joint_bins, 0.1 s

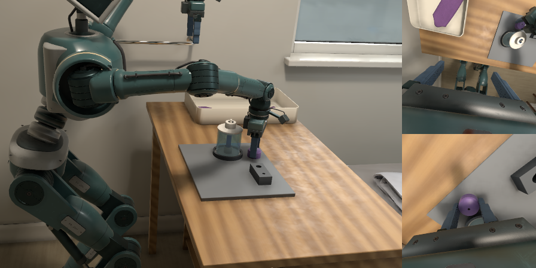R joints 101 16 -119 64 -68 72 -113, 579 -123 34, 0 1 -100, -44 -90 -1, 44. L joints 146 29 -113 91 -43 98 -125, 395 132 352, 0 0 -100, 0 -100 0, 110. Torso joints 264. Base. Camera 88 -1515 691, 20 90 -39, 98 -18 7

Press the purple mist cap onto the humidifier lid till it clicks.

133 129 130 130 130 133 129 79 128 128 128 128 128 128 128 255 128 128 128 128
